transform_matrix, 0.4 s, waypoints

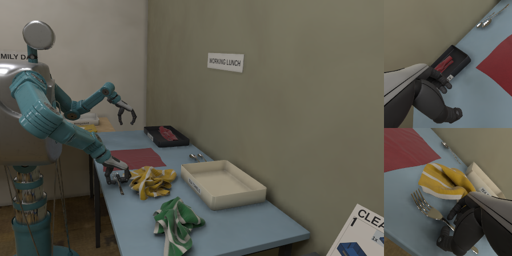R 371 -326 1, 0 0 -100, 100 0 0, 8, tips 17 30 106, 18 64 108, 6 43 74. L 505 231 134, 0 0 -100, -100 0 0, 46, tips 15 -16 124, 21 -78 126, 4 -77 125. Base. Camera 197 -1504 551, 38 89 -24, 93 -37 5
right matrix: -0.003 1.000 -0.001 0.371 1.000 0.003 -0.001 -0.326 -0.001 -0.001 -1.000 0.001; gripper: 0.008; thumb: 0.017 0.030 0.106; index: 0.018 0.064 0.108; middle: 0.006 0.043 0.074
left matrix: 0.003 -1.000 0.003 0.505 -1.000 -0.003 0.002 0.231 -0.002 -0.003 -1.000 0.134; gripper: 0.046; thumb: 0.015 -0.016 0.124; index: 0.021 -0.078 0.126; middle: 0.004 -0.077 0.125
base: 0.000 0.000 0.000

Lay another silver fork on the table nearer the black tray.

right matrix: -0.003 1.000 0.000 0.371 1.000 0.003 -0.001 -0.326 -0.001 0.000 -1.000 0.001; gripper: 0.001; thumb: 0.017 0.035 0.106; index: 0.018 0.059 0.108; middle: 0.006 0.044 0.074
left index: 0.021 -0.078 0.125
